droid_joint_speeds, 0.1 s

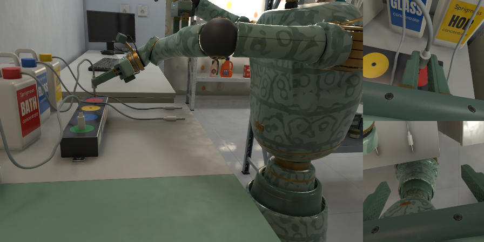R joints 132 40 -88 112 -105 125 -150, 422 -159 245, 0 0 -100, 0 -100 0, 110. L joints 105 -4 -104 70 56 -80 114, 700 -78 112, 88 -3 -47, -4 -100 -2, 14. Torso joints 233. Camera 655 842 296, -23 -92 -32, -97 23 5

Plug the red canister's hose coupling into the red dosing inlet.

[0.00, 0.00, 0.00, 0.00, 0.00, 0.00, 0.00, 0.00, -0.13, -0.03, -0.05, -0.08, -0.15, 0.07, 0.03, 1.00, 0.000]
